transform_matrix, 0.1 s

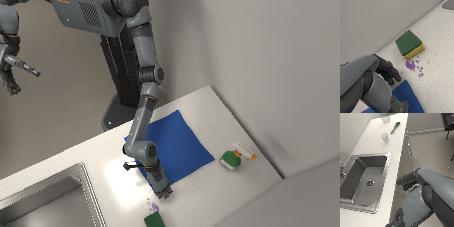R 477 -66 1264, 33 69 -65, 61 -68 -41, 96, tips 17 -13 122, 29 106 124, 6 107 125, -18 107 121. L 642 488 942, 1 0 -100, -66 -75 -1, 45, tips 17 -17 123, 26 -77 124, 6 -81 124, -16 -82 121. Camera 781 560 1890, -47 -11 -88, -28 96 3
right matrix: 0.721 0.609 0.329 0.477 0.260 -0.679 0.687 -0.066 0.642 -0.409 -0.648 1.264; gripper: 0.096; thumb: 0.017 -0.013 0.122; index: 0.029 0.106 0.124; middle: 0.006 0.107 0.125; ring: -0.018 0.107 0.121
left matrix: 0.753 -0.658 0.010 0.642 -0.658 -0.753 0.003 0.488 0.005 -0.009 -1.000 0.942; gripper: 0.045; thumb: 0.017 -0.017 0.123; index: 0.026 -0.077 0.124; middle: 0.006 -0.081 0.124; ring: -0.016 -0.082 0.121

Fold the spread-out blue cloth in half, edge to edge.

right matrix: 0.721 0.610 0.329 0.476 0.260 -0.679 0.687 -0.065 0.642 -0.410 -0.648 1.264
left matrix: 0.752 -0.659 0.003 0.642 -0.659 -0.752 0.004 0.488 -0.001 -0.005 -1.000 0.933; gripper: 0.052; thumb: 0.017 -0.012 0.124; index: 0.027 -0.080 0.125
